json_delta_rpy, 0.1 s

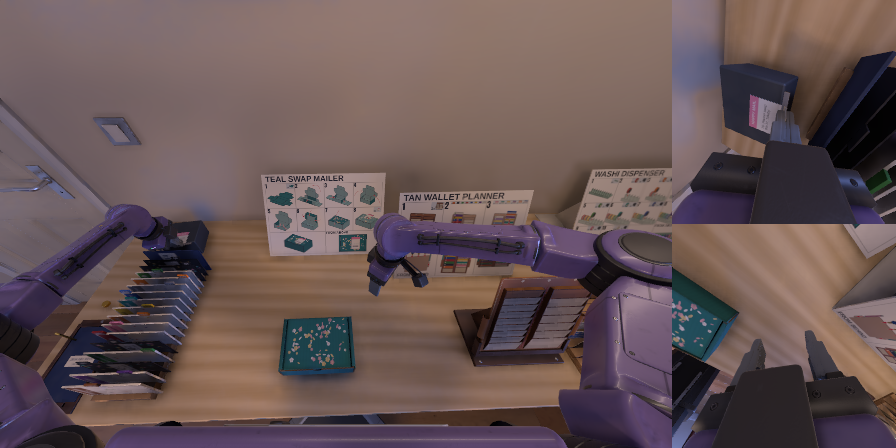R 428 -124 143, 0 0 -100, 79 -62 0, 58. L 599 549 93, 34 6 -94, -93 -16 -34, 0. Base. Head 0 48. Camera 130 1 712, 67 0 -74, 0 -100 0

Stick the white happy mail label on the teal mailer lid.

{"left": {"position": {"x": 4.0, "y": 0.7, "z": 9.0}}}
